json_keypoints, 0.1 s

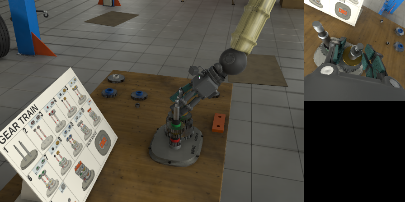R 758 -115 139, 72 -5 -69, -8 -100 -1, 55. Base. Camera 885 859 688, -3 -88 -48, -100 3 1
{"arm": {"points": [671.6, -108.9, 222.8, 760.6, -77.0, 139.9, 754.9, -152.0, 139.1]}, "base": [0.0, 0.0, 0.000]}

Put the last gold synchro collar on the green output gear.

{"arm": {"points": [670.9, -109.0, 220.7, 759.4, -82.9, 137.6, 754.6, -146.2, 136.9]}, "base": [0.1, 0.0, 0.000]}
